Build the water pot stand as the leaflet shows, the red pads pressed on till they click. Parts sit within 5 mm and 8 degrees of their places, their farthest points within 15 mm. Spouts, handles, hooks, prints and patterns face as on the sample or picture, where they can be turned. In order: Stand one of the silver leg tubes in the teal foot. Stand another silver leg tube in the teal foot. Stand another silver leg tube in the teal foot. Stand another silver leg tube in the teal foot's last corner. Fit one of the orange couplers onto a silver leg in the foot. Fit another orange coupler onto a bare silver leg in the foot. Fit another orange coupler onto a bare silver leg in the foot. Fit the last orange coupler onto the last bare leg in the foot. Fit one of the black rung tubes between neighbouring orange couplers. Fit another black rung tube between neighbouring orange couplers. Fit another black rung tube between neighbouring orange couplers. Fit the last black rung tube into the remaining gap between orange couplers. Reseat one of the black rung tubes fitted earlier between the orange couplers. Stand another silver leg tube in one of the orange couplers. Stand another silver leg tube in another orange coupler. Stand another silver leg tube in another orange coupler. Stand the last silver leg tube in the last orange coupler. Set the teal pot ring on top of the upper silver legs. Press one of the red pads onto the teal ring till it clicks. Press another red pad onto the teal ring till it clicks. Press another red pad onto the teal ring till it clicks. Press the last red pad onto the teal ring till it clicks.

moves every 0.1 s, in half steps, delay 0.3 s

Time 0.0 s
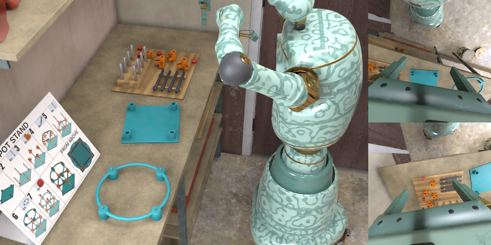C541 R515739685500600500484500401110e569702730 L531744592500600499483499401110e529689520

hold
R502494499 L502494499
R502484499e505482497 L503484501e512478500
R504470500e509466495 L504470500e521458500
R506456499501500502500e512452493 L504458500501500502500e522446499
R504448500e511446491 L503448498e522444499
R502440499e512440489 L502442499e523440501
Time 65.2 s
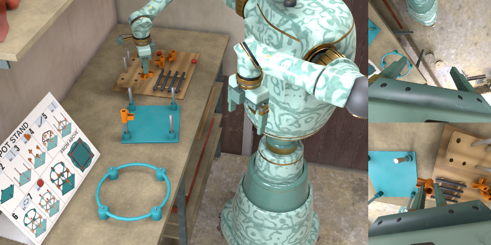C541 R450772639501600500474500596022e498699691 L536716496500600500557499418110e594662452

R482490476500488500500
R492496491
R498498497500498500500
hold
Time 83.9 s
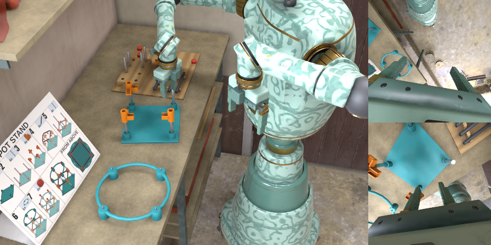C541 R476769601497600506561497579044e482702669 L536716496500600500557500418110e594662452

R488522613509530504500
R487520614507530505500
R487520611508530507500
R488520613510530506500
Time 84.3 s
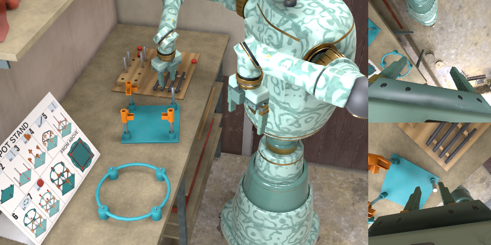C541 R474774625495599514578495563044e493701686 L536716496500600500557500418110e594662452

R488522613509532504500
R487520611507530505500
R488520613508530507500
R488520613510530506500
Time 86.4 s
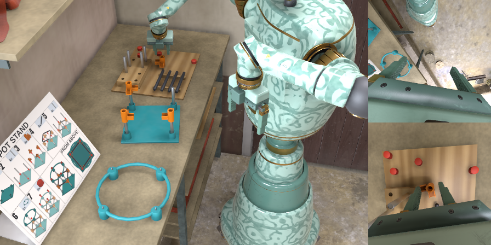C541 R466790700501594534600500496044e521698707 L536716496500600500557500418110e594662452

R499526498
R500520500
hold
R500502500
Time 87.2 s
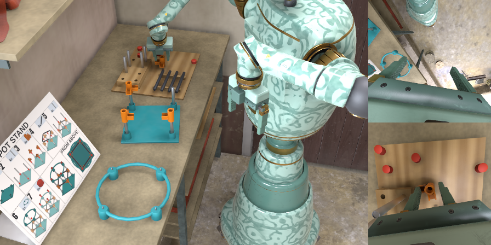C541 R466797699502594534600499496044e517701705 L536716496500600500557500418110e594662452

hold
R502490499
R502476499
R502458483
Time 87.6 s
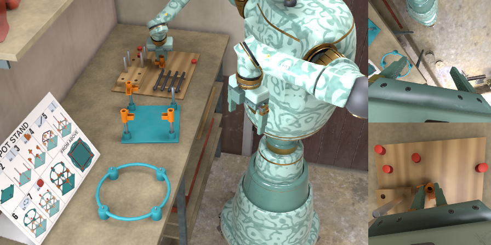C541 R466797699502594534600500496023e517701705 L536716496500600500557500418110e594662452

R505446460
R508440433
R512444417500498500500
R513448405
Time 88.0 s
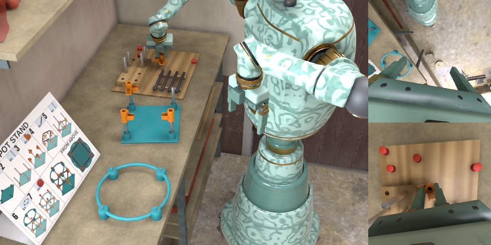C541 R466791697502594534600500496023e519700706 L536716496500600500557499418110e594662452

R514452404
R513452403
R513452403e454502476
R512454401e446498466
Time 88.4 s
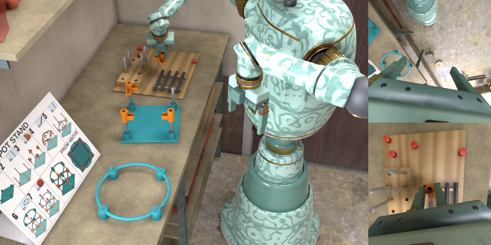C541 R468780680501594534600500497023e518699706 L536716496500600500557499418110e594662452

R512458401500498500500e439494457
R514466400e436500449
R514470395e432498442
R516480394499498498500
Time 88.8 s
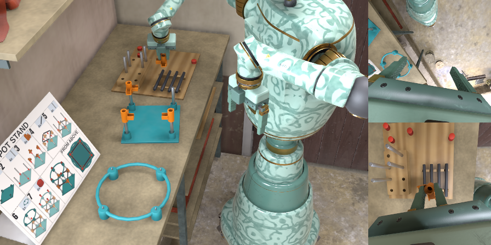C541 R470770659501594534600500497023e509699700 L536716496500600500557499418110e594662452

R515486393
R513494398
R513502403
R511508422
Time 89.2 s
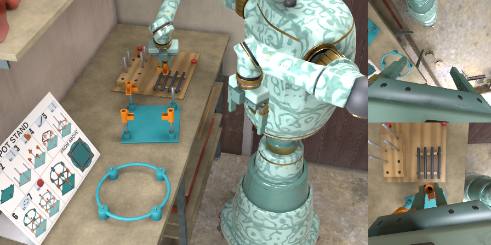C541 R473765637500594534600500499023e495699689 L536716496500600500557499418110e594662452

R506508446
R502504471
R504502486
R501500495500498500500
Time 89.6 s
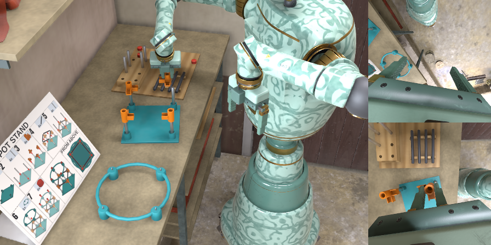C541 R475765619501594534600500499023e484701672 L536716496500600500557499418110e594662452

hold
hold
R501500502
hold
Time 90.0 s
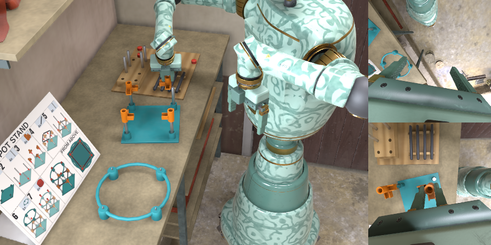C541 R476766616500594534600500499023e482702669 L536716496500600500557500418110e594662452

hold
hold
R507504508
R514508517
R520514523501498502500
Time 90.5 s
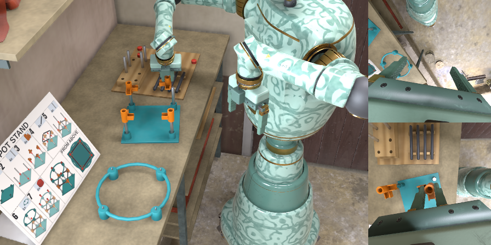C541 R476766616500594534600500499023e482702669 L536716496500600500557500418110e594662452

R520516523
R513516515
R506514506
R501514502
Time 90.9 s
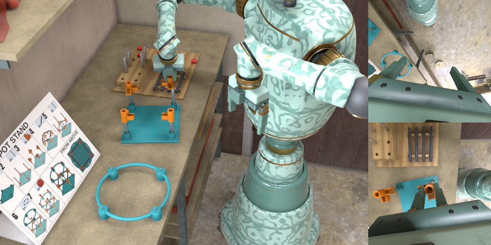C541 R479768619499594534600500500023e483703671 L536716496500600500557500418110e594662452

R500514500
R501518502
R502526503
R503530505
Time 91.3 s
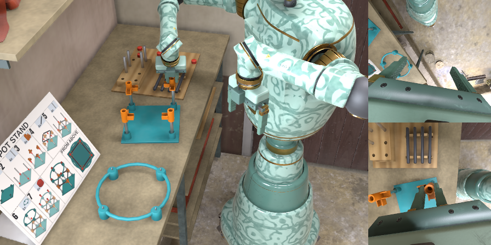C541 R480771620499594534600500500023e484704673 L536716496500600500557500418110e594662452

R501532506
R501532506
R501530506
hold
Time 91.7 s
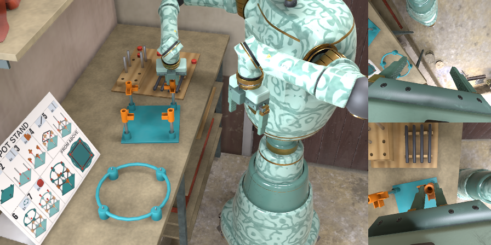C541 R480774621499594535600501500023e484706672 L537716496500600500557500418110e594662452

R501518506
hold
hold
R500508504
R502500503
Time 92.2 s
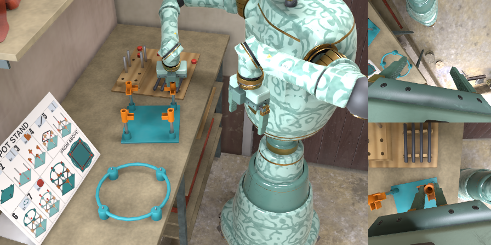C541 R480776621499594534600501500023e484707672 L537716496500600500557500418110e594662452

R502498503
R501498502501500497521
hold
hold
hold
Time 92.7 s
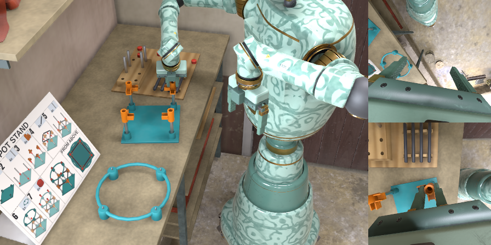C541 R480776621499594534600501500023e485707673 L536716496500600500557500418110e594662452

R500498500
R501484502
R503468501500498500500
R500466500500490500500
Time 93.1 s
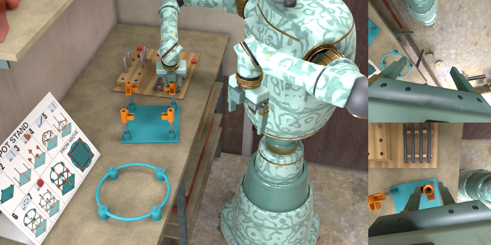C541 R480776621500594534600500500044e485707673 L536716496500600500557500418110e594662452

R500472500497480499500
R498478501496472498500
R499480503496464498500
R500482504498462497500
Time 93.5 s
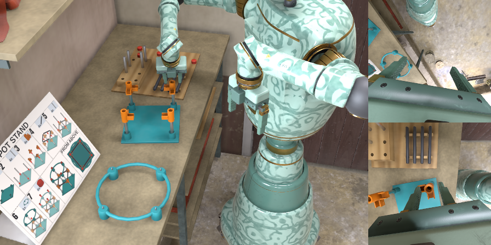C541 R480771621499594534600500503044e484705673 L536716496500600500557500418110e594662452

R499482507498460497477
R499482507496460498500
R500484509495460496500
R501486511495460496500
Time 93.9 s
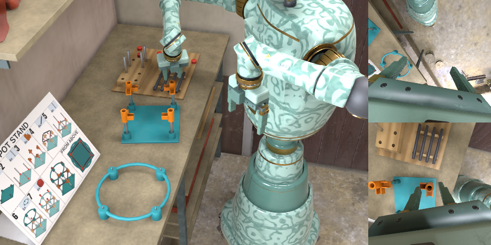C541 R480767621493595531596498527044e486701676 L536716496500600500557500418110e594662452

R501488513496462498500
R502490515496462498500
R502490515498462497500
R504494516498460497500
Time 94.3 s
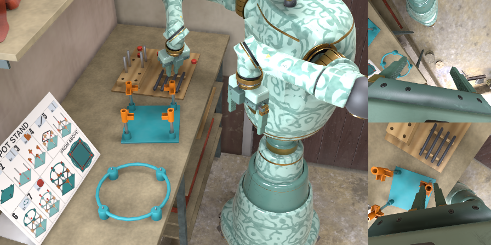C541 R480764623488596525585497553021e489698681 L536716496500600500557500418110e594662452

R504496516495460496500
R503500517495462496500
R503502517496462498500
R502504515496460498500
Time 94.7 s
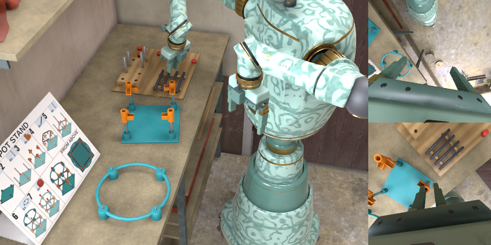C541 R480762626483597519566497575021e494697687 L536716496500600500557500418110e594662452

R503506514496460498500
R503508514495462496500
R503508514495462496500
R503510517498462497500
